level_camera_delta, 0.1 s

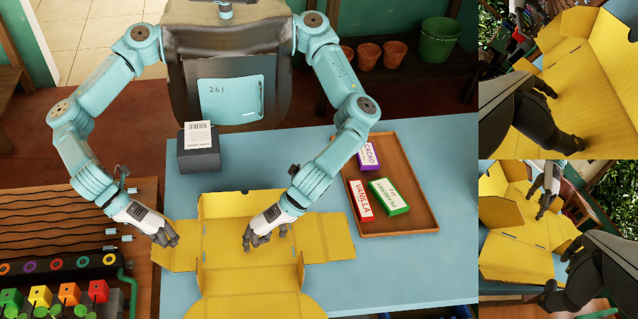R -221 880 561, 13 99 -7, 87 -15 -46, 24, tips 20 21 105, 16 77 108, 6 43 74. L 29 921 584, 1 100 0, 93 0 37, 54, tips 19 -1 124, 15 -97 124, 6 -43 74. Base. Camera 1796, -3 73 68, 100 4 0

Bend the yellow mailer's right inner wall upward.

R487498493497500494504t498495501i500500500m500500500 L502523501501500502485t503492501i500504501m500500500
